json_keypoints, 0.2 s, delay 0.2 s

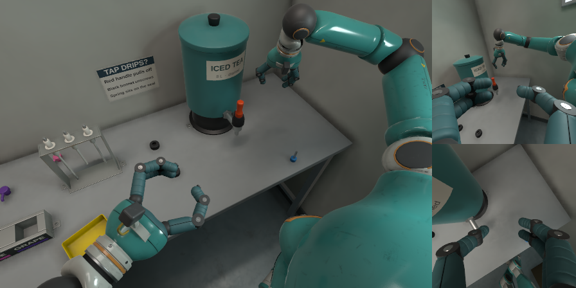R 458 -388 287, 23 -27 -93, -75 -66 0, 50, tips 0 -34 145, 12 33 147, -12 33 147. L 352 74 394, 12 -99 -7, -97 -10 -24, 37, tips 0 28 130, 12 -26 130, -12 -26 130. Base. Camera 174 204 756, 41 -47 -78, -74 -67 1
{"right": {"points": [430.4, -355.2, 398.8, 484.6, -364.6, 286.6, 431.9, -410.6, 286.8], "thumb": [0.0, -34.5, 145.2], "index": [11.5, 32.5, 146.8], "middle": [-11.5, 32.5, 146.8]}, "left": {"points": [337.6, 192.8, 402.1, 324.5, 71.1, 387.0, 379.5, 76.9, 400.7], "thumb": [0.0, 27.8, 129.6], "index": [11.5, -26.3, 130.4], "middle": [-11.5, -26.3, 130.4]}, "base": [0.0, 0.0, 0.000]}

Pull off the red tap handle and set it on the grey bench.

{"right": {"points": [433.9, -353.0, 392.4, 486.5, -366.7, 279.7, 429.2, -407.9, 280.1], "thumb": [0.0, -34.2, 145.2], "index": [11.5, 32.9, 146.8], "middle": [-11.5, 32.9, 146.8]}, "left": {"points": [346.0, 174.3, 395.3, 333.1, 53.1, 376.6, 389.0, 58.9, 388.3], "thumb": [0.0, 27.0, 129.7], "index": [11.5, -25.9, 130.4], "middle": [-11.5, -25.9, 130.4]}, "base": [-0.1, 0.0, 0.000]}
